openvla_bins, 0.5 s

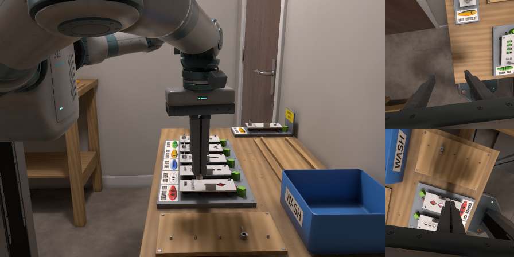R 13 82 708, 0 96 28, -98 5 -19, 2. L -22 -143 1243, -1 96 29, 5 29 -96, 80. Base. Camera 350, 0 -96 -28

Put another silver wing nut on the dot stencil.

109 115 189 128 114 123 0 128 128 129 128 128 128 160 128 128 128
